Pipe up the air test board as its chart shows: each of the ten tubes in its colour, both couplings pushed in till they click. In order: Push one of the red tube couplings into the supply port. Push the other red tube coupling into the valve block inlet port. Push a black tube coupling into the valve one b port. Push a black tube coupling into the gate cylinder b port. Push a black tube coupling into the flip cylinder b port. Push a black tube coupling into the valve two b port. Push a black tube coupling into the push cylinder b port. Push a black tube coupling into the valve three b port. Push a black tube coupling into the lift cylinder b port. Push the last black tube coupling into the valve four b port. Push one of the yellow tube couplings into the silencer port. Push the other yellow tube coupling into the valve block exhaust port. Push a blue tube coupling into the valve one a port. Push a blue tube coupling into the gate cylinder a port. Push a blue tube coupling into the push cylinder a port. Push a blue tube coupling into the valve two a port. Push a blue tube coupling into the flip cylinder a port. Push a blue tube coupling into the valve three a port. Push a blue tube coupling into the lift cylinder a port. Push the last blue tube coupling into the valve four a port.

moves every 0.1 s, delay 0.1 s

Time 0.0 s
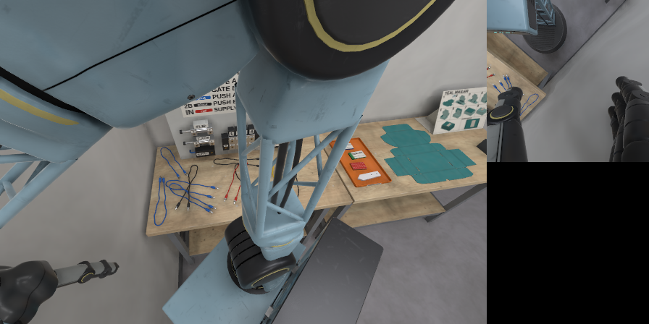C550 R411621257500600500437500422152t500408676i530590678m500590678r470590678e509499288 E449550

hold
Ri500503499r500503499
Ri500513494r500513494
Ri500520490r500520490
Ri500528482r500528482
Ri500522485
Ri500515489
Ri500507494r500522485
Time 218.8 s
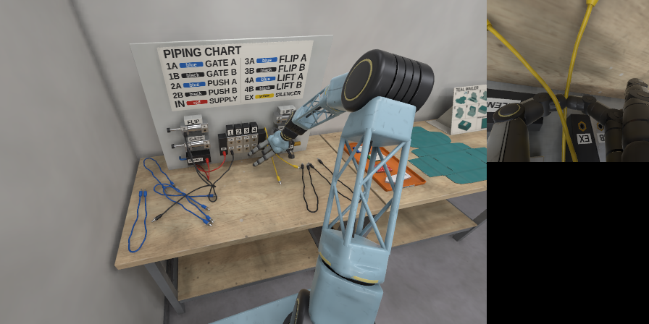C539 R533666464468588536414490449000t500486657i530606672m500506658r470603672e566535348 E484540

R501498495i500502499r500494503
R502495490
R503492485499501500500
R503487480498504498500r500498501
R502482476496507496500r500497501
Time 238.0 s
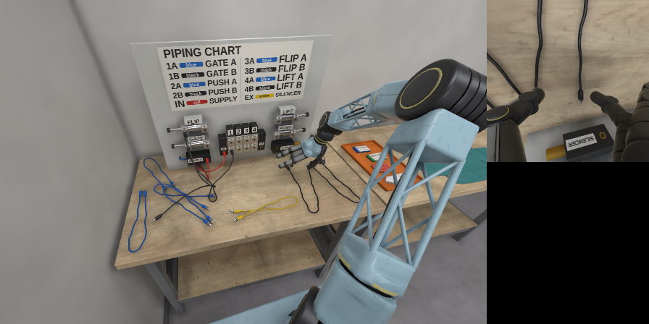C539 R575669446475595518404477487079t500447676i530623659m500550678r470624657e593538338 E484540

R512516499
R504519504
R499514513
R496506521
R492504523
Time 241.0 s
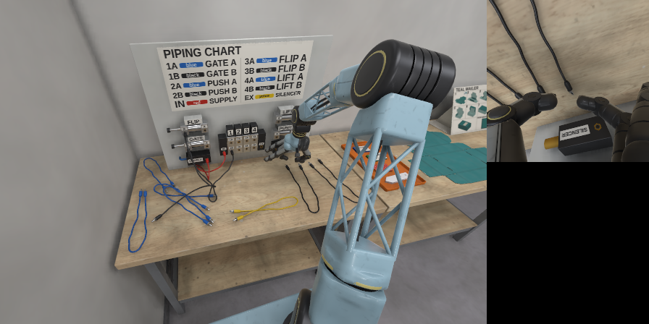C539 R558664450498598519402494518028t500472658i530622660m500524659r470624657e567530342 E484540

R500517507504501501500t500501499i500502498m500496499r500499501
R500520509505501501500t500500501i500505496m500502501r500501499
R501518508505501501500
R500512505504501501500i500503497r500503497
R500505502503500500500
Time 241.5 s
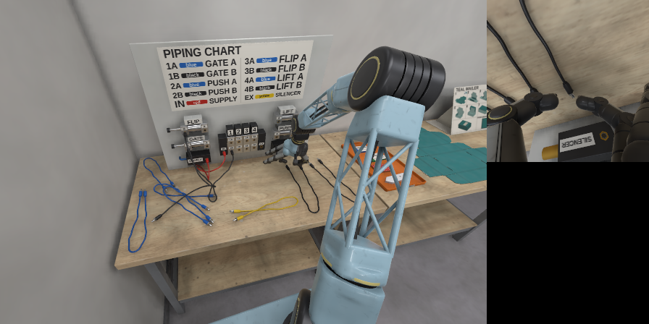C539 R558673454497597526402491519027t500473658i530625657m500524660r470622659e568534346 E484540

hold
hold
hold
R500506501503501500500
R499512502506502499500
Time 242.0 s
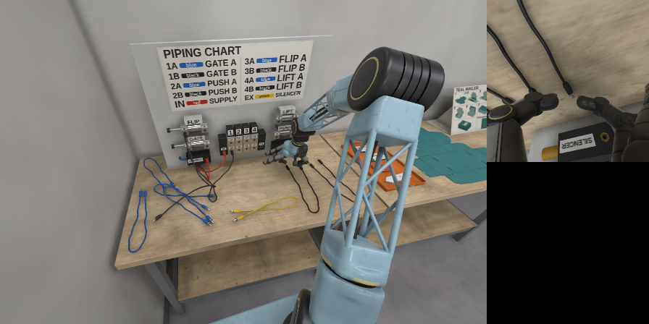C539 R558674454497596529402491519027t500473658i530624657m500524660r470622659e568534346 E484540

R499517502508502499500
R499518502508501499500
R500514501505500499500
R500509501502500499500
R499506500
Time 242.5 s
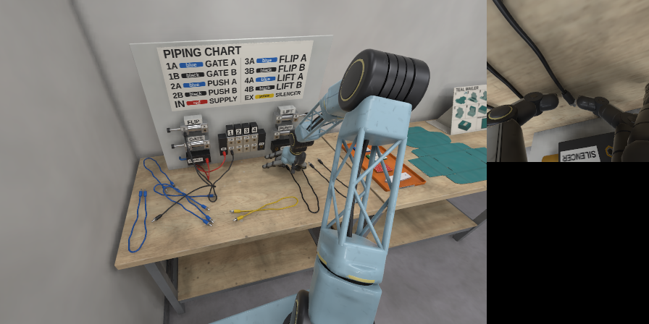C539 R558682455499592538402491520027t500473658i530624657m500524660r470622659e564535349 E484540

R500505500
hold
hold
Rt500502500m500498500r500503497
R500501500t500505500m500495500
hold
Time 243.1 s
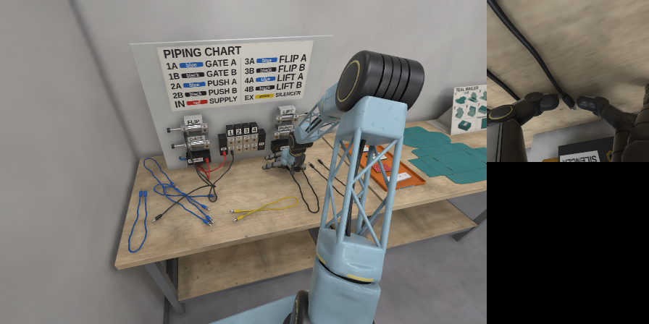C539 R558683455500592538402491520023t500475658i530624657m500522660r470622660e563535349 E484540

Rt500504500m500495500r500503497
Rt500503500m500495500
Rm500495500
Rt500503500m500495500
Rt500503500m500495500
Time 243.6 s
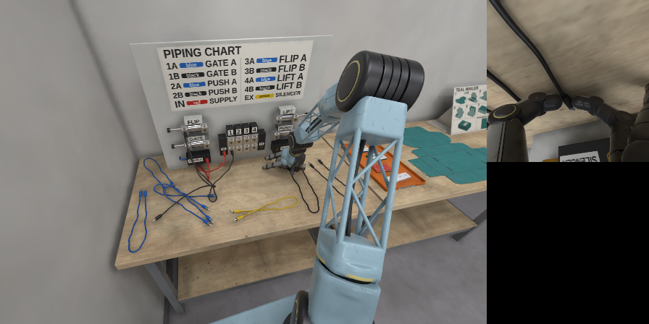C539 R558683455500592538402491520012t500480658i530624657m500516660r470621660e563535349 E484540

Rt500502499i500499501m500495498r500503497
Rt500507495i500494505m500486491r500500499
Rt500513492i500493506m500479485r500496503
Rt500509495i500492506m500485490r500493506
R500500500t500507498i500492506m500488494r500493505
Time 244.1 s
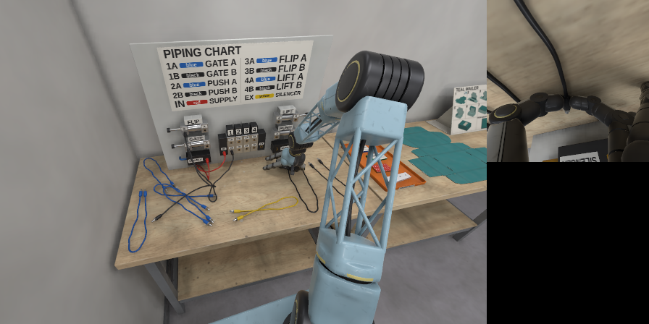C539 R558683455499592538402491520007t500482656i530618662m500513659r470614666e563535350 E484540

R500501500t500507497i500492506m500487493r500495503
Rt500509496i500492505m500484491r500496502
R501502500t500511495i500492505m500482489r500495503
R501503500t500512494i500492505m500479487r500493504
Rt500514492i500492505m500477484r500492504
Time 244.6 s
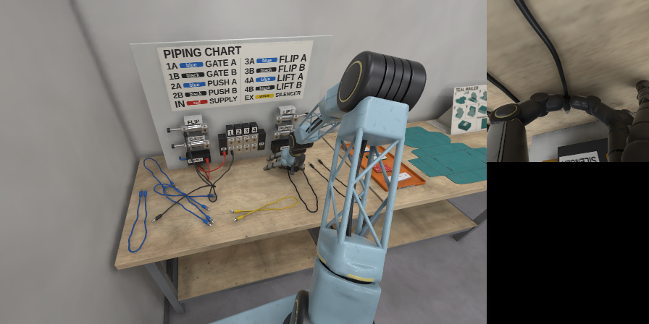C539 R557683456498592538403490520006t500483657i530615664m500513660r470606671e564536350 E484540

Rt500515491m500474482r500494503
Ri500492505r500495502
Rt500517491m500473482r500495502
Ri500492505r500495502
hold
hold
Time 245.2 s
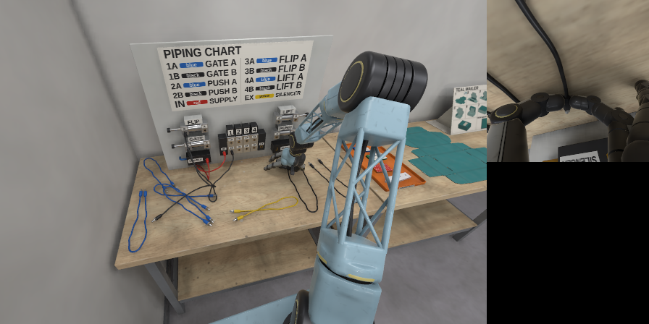C539 R557683456498592538403490520006t500483657i530613665m500513660r470596676e565536350 E484540

R501502500
R501500500
R501493498i500492505m500472480
R500484496
R498474494t500515491i500492504m500474482r500499501
R494468493500498500500t500511493i500492504m500479486r500496502
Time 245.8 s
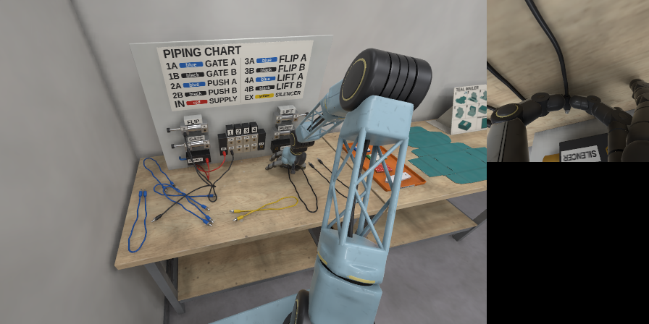C539 R558678454499592538403490520006t500483658i530606670m500513661r470595676e564532345 E484540

R486467490500496502500t500508496i500493504m500484490r500495502
R476471488500494504500r500497501
R463479486499490506500t500509494i500496502m500482488r500501500
R455485485499488507500t500511493i500496503m500479486r500503499
R451488484499487508500t500513492i500496503m500477484
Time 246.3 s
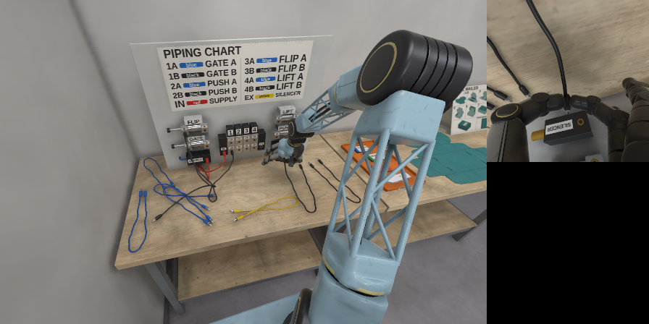C539 R544664448489592537402485508006t500483658i530598674m500513661r470592677e569525334 E484540

R448489484499486508500t500515491i500497502m500475482
R449490485498486509500t500516490m500473480
R449491485498486509500
R450491486498487508500
R451492488497487508500
